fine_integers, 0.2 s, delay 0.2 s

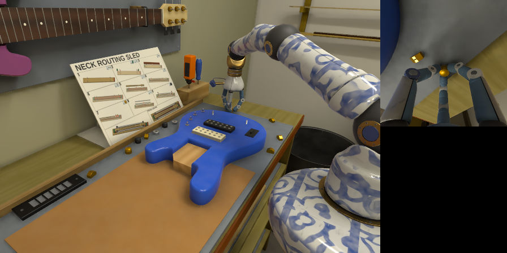R 554 -402 30, 0 0 -100, 21 -98 0, 18, tips 0 -15 147, 16 9 147, -15 8 147. Base. Camera 139 558 459, 49 -75 -45, -83 -56 3
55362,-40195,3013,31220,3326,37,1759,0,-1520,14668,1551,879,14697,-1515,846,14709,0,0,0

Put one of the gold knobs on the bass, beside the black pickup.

55307,-40222,3618,31222,3326,36,59,0,-656,14178,459,279,14033,-360,243,14060,-4,-2,0
